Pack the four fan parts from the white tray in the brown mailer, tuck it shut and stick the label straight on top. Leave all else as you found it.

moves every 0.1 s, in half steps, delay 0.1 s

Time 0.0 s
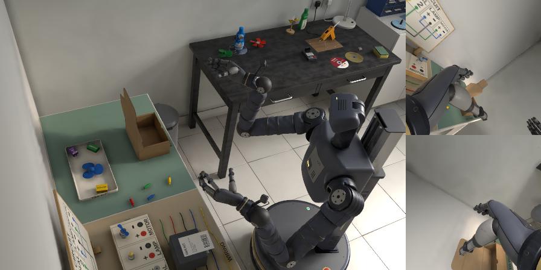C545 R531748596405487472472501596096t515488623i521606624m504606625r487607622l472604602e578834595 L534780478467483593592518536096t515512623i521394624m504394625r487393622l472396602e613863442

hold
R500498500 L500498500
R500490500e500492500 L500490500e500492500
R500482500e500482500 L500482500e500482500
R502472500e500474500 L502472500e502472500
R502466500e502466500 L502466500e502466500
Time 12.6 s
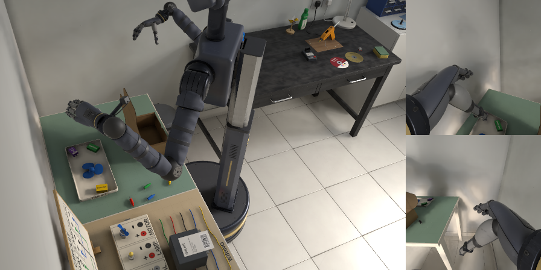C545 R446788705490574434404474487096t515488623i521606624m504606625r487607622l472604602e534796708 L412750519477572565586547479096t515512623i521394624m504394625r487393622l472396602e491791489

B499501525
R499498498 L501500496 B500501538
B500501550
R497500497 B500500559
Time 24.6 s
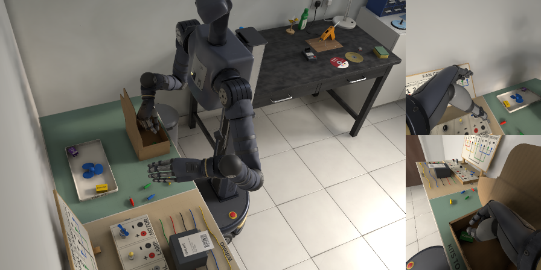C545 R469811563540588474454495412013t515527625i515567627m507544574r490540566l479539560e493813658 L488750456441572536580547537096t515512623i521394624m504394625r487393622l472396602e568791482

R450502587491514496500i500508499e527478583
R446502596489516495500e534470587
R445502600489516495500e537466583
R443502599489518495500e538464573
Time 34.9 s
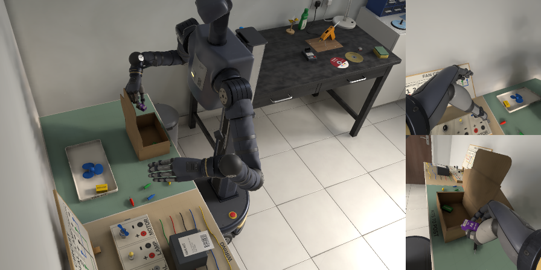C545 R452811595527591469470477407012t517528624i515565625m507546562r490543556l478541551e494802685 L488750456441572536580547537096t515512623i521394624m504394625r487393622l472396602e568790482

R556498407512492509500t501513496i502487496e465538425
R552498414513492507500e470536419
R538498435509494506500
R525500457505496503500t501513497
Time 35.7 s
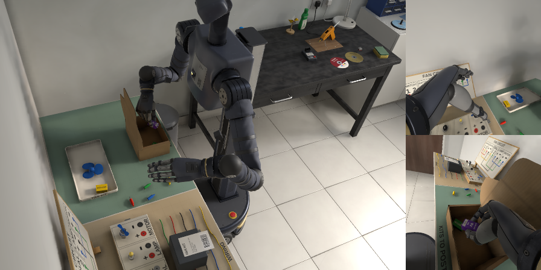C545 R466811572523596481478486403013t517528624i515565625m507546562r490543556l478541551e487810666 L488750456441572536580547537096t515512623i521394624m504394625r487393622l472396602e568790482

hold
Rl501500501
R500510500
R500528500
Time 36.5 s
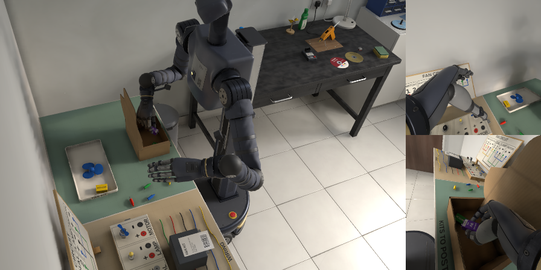C545 R466826573523595481478486403012t517528624i515565625m507545564r490543557l478541552e494809671 L488750456441572536580547537096t515512623i521394624m504394625r487393622l472396602e568790482

R500548500
R500532500
R500516500t500503499i500497499
R500506500t501500500i500499500r500501499
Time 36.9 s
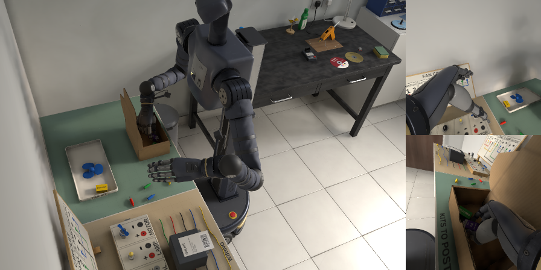C545 R466833572523595481478486403013t516527624i515566625m507544565r490542558l478541552e496809672 L488750456441572536580547537096t515512623i521394624m504394625r487393622l472396602e568790482

Rt500498500i500501500m500500499
Rt500497500i500503500
Rt500496500i500504500
Rt500495500i500506500m500499503r500499502l500499502
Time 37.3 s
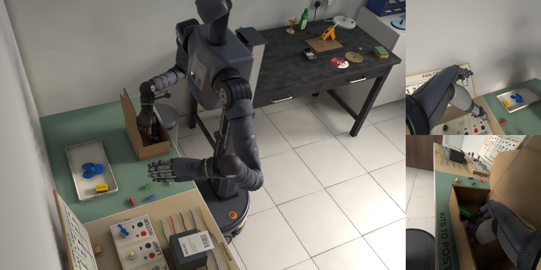C545 R466833572523595481478486403017t517524624i515569625m507544564r490543557l478541552e496809672 L488750456441572536580547537096t515512623i521394624m504394625r487393622l472396602e568790482

Rt499496500i500505500m500499506l500500503
Rt499497500m499499507r500498504l500500503
Rm499500506r500499503l500500503
Rt499499500
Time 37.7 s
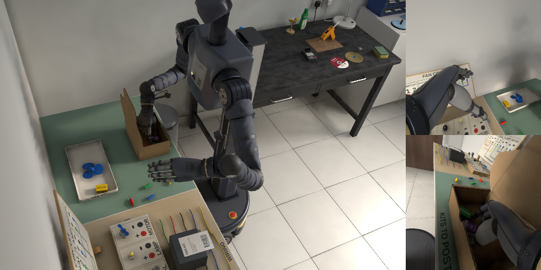C545 R466833572523595481478486403023t516520624i515574625m506543572r490541561l478541556e496809672 L488750456441572536580547537096t515512623i521394624m504394625r487393622l472396602e568790482

Rr500500502l500500502
Rm500500501r500500502
Rm500500501r500500502
Rr500500502l500499501
hold
Rr500500502l501499501 Lm500501500
Rr500499501 Li498500500m500515500r500508501l500501501
Li496500500m500547485r500538496l502520507
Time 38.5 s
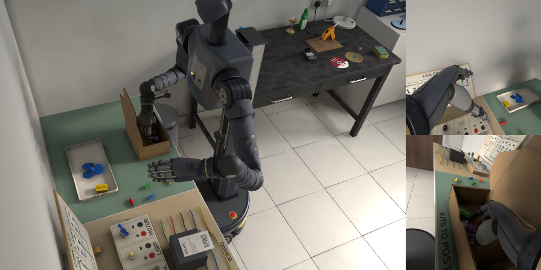C545 R466833572523595481478486403024t515520624i515574625m506543574r490541566l478540559e496809672 L488750456441572536580547537096t515512623i521394624m504395625r487393622l472396602e568790482

Rl500499501 Li495500500m501554465r502562471l505552498
Lm502539454r503551451l507561471
Li498500500m502516466r503524453l505538452
Ll502512465
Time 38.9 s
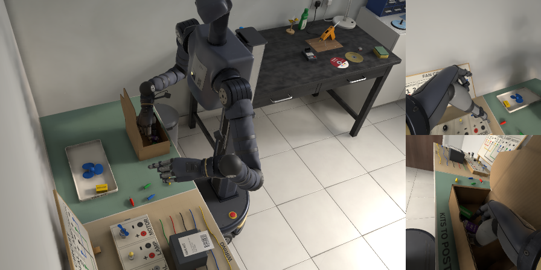C545 R466833572523595481478486403024t515520624i515574625m506543574r490540566l478539560e496809672 L488750456441572536580547537072t515512623i516396624m505454584r490459582l478458587e568790482

Lr500500491l500499484
Lr500500498
R500494500 L495506503t500492501i500508501r500500499l500499497
R500486500e502504492 L485516509500502498500t500488502i500511502
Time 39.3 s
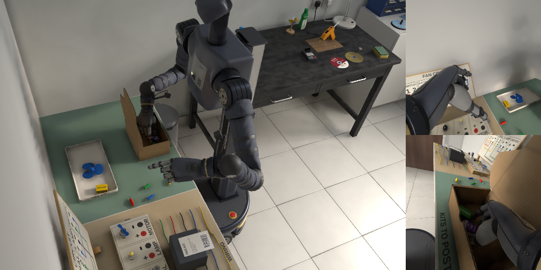C545 R466833572523595481478486403024t515520624i515574625m506543574r490540566l478539560e496809672 L488750456441572536580547537071t515512623i515395624m506457575r490460567l479461561e568791482

R500468500 L469532517501504494500t500487501i500513501
R500446500 L451550525502504492500t500491500
R494432507500502500500 L439564530502504490500t500492501i500510501m500500498r500499499l501500499
R487428518498504500500 L434570535504506491500t500499500i500502500m500500499l501500500
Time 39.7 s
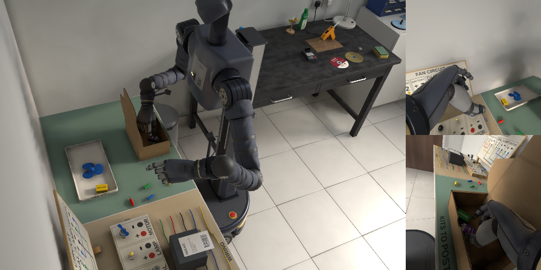C545 R466825573523595481478486403024t515520624i515574625m506543574r490540566l478539560e493809671 L481758460445574539583543535048t515497625i515410626m506457575r490460566l478461560e567793484

R475438535493510496500 L433572537504506491500t500494500i500505500
R461460558487516493500e512478550 L431572537502506490500t501479498i501519498m500500498r500500498l500500498
R450476576484520490500e535468568 L431572537502506490500t500501500i500499500m500500501r500500501l500501500
R444484587482522489500e546462571 L431572539502506490500t499506500i499493500l500500501
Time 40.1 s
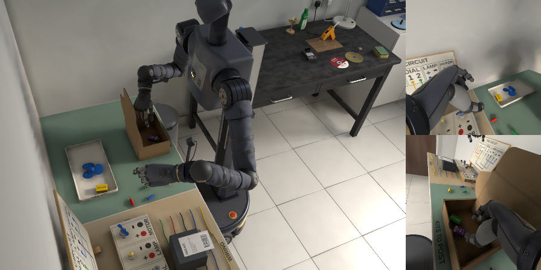C545 R459813581524593473469480407024t515520624i515574625m506543574r490540566l478539560e495805680 L466774468453577543588536532027t516483625i516424625m506457573r490459565l479461558e562797487

R443484589482526491500e552462564 L431572539502506490500t499510500l500500501
R448480588483530494500e559466552 L432574535503506488500
R454476588487532495500e563470538 L432574535505506489500
R458476589491534496500e564476524 L434572535502506490500
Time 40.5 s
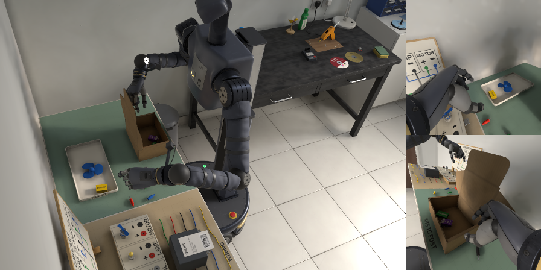C545 R448809600522587456450471418024t515520624i515574625m506543574r490540566l478539560e507797691 L452790476462579547592527528043t515493625i515413626m506457574r490459566l479461560e554799489

R459478593492536498500 L433572537502506490500
R458482595494536499500 L431572537502506490500
R458490595494534499500 L431574537502506490500
R456498594494534499500 L431574537502506490500
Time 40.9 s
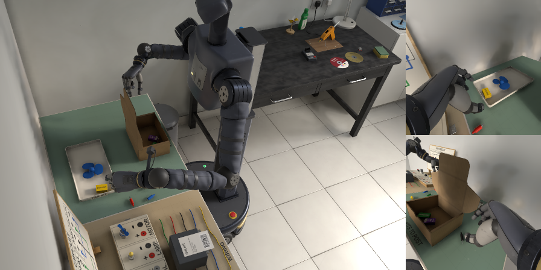C545 R439804619510584447431468435024t515520624i515574625m506543574r490540566l478539560e519793694 L438806485470581551595520524043t515493625i515413626m506457574r490459566l479461560e542802492

R456504594496534499500 L434572535502506490500
R459508591496532499500 L436568534502506490500
R465508574496526499500 L446558528502504492500
R475506552498518500500 L460540519501502494500
